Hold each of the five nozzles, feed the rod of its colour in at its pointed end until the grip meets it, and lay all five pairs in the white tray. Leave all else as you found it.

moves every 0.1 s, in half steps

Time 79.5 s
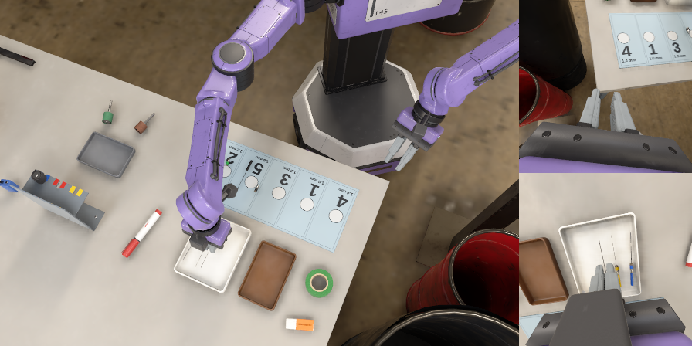C568 R450784314494599487409500541006e467736404 L558779360460580455425500566022e648710427

R504536499e496522499
R504544499
R502538500
R500526500
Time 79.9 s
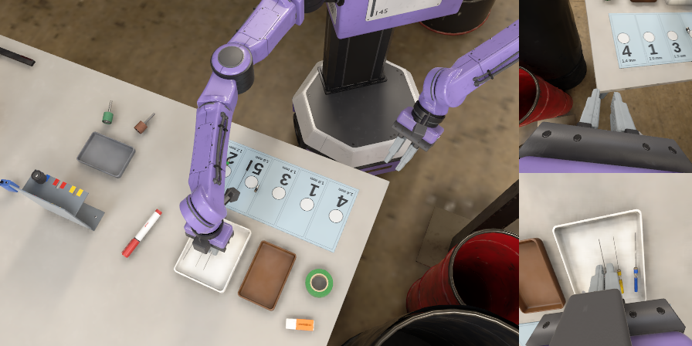C568 R451790314494599487409500541006e467739404 L558780360460580455425500566022e648710427

R500512500500500500510
R500506502500500500505
hold
hold
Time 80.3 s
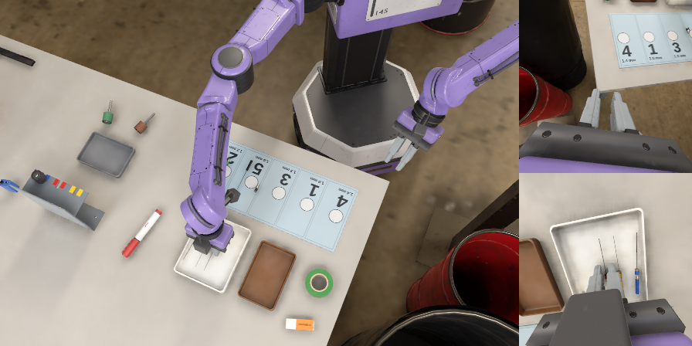C568 R451791314494599487409500541011e466739404 L558779360460580455425500566022e648710427

R500494502
R504466509502500500500
R508436523504500497500
R523432555506500497500
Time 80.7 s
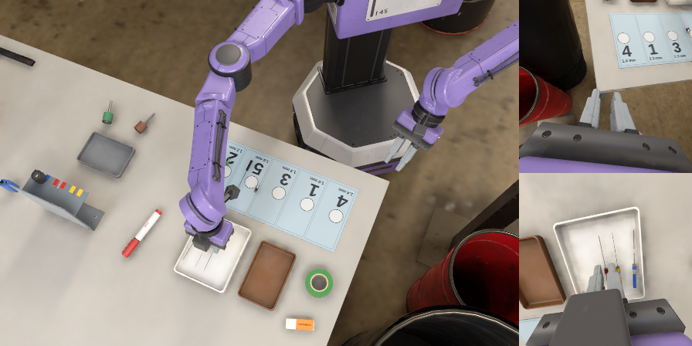C568 R452786315495599488409500541011e465738405 L558780360460580455425500566022e648710427

R536448591507500497500
R546474622509502496500
R551494641509502496517
R555504648511502494500
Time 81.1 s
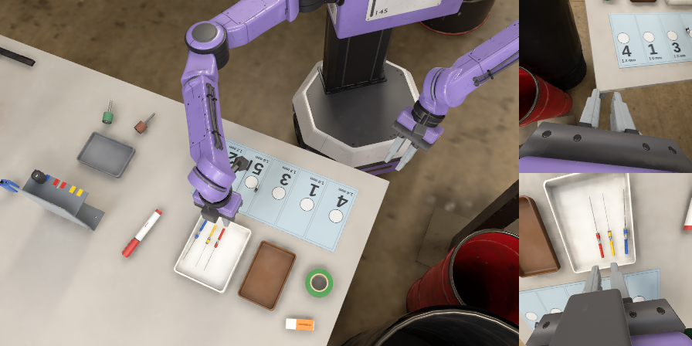C568 R458781332496600491409500542028e452736417 L558779360460580455425500566022e648710427

R557508650511500494500
R559510650513500493500
R557510648513500493500
R552508637
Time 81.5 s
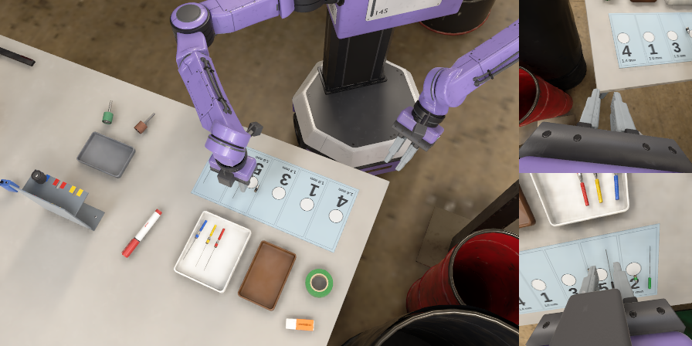C568 R466783354498600496409500542028e442739433 L558779360460580455425500566022e648710427

R545506620509502496500
R533504585507502497500
hold
hold
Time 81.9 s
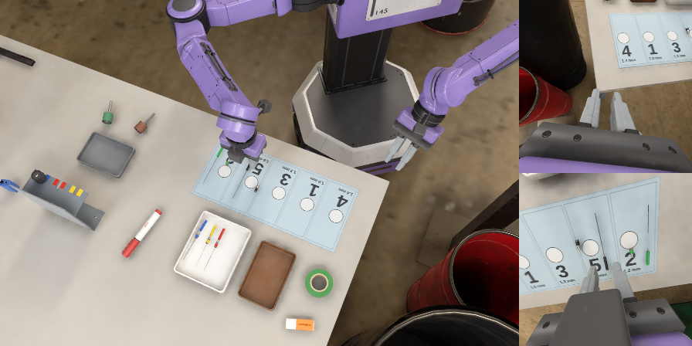C568 R471783367499600499410500543028e438742443 L558779360460580455425500566022e648710427

R505502507
hold
hold
R500522502502498500487
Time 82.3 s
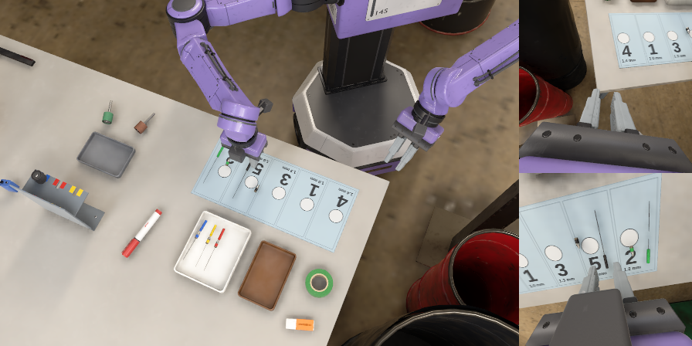C568 R471783367500600500410500543023e438742443 L558779360460580455425500566022e648710427

R500542502
R500552500
R500546500
R500530500
